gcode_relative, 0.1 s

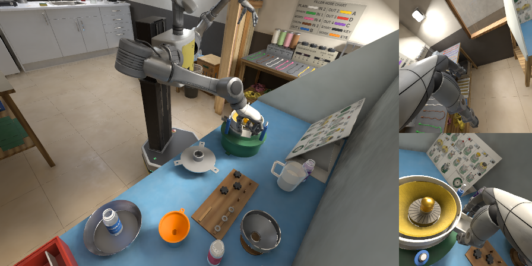R 558 -426 946, -1 8 -100, 100 8 -1, 42, tips 14 21 133, 25 78 136, 7 78 135, -11 46 60. L 385 554 1197, 0 0 -100, -100 0 0, 104, tips 9 10 133, 25 -112 135, 7 -113 135, -11 -113 131. Base. Camera 519 -1115 1464, -19 74 -65, 95 30 7

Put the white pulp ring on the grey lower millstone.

T1 G91 G1 X0.0 Y0.0 Z0.0 A0.0 B0.0 C0.0 S55.9
T1 M100 (thumb) 0.0 -1.9 -0.2
T1 M100 (index) 0.0 2.3 0.0
T1 M100 (middle) 0.0 2.3 0.0
T1 M100 (ring) 0.0 -0.5 2.6
